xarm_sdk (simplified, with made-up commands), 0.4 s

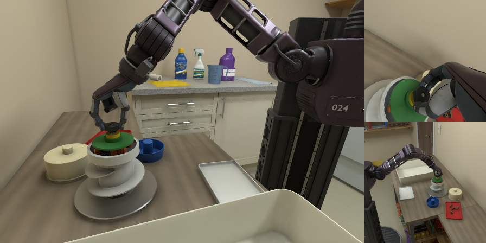R 314 -587 982, 0 0 -100, 19 -98 0, 26, tips 12 20 104, 21 57 105, 5 59 105, -8 36 47, -19 36 43. Base. Camera 680 -366 1139, -93 -16 -34, -18 98 4
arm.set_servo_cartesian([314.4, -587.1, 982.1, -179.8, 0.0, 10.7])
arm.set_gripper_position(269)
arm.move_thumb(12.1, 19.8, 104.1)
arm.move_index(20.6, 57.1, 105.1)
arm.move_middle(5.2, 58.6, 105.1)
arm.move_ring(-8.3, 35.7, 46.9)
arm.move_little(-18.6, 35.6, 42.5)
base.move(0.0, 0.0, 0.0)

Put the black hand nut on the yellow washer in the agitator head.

arm.set_servo_cartesian([314.8, -587.3, 982.3, -179.9, 0.2, -42.4])
arm.set_gripper_position(111)
arm.move_thumb(15.8, 41.8, 98.1)
arm.move_index(18.2, 45.4, 101.3)
arm.move_middle(5.2, 47.3, 101.0)
arm.move_ring(-8.3, 35.8, 46.7)
arm.move_little(-18.3, 35.6, 42.4)
base.move(0.0, 0.1, 0.0)
